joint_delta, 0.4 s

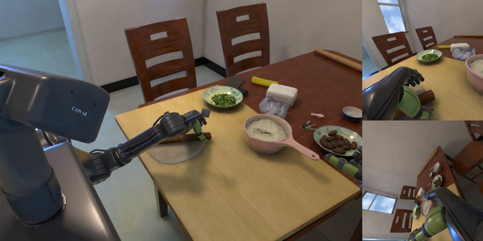R joints 43 31 -6 102 -99 64 -97, 557 -147 1093, 7 100 7, 95 -4 -32, 96, tips 15 -12 123, 21 106 124, 4 106 125, -13 107 122, -28 104 102. L joints 23 32 -14 110 -4 -84 83, 568 344 835, 53 -9 -84, -49 -85 -22, 68, tips 15 -5 124, 21 -88 126, 4 -88 125, -13 -89 122, -28 -91 108. Torso joints 319. Camera 54 -341 1498, 42 69 -58, 85 -53 -2

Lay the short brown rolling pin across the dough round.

L542522541592554379450501t500501500i500499500m500499500r500498499l500500500
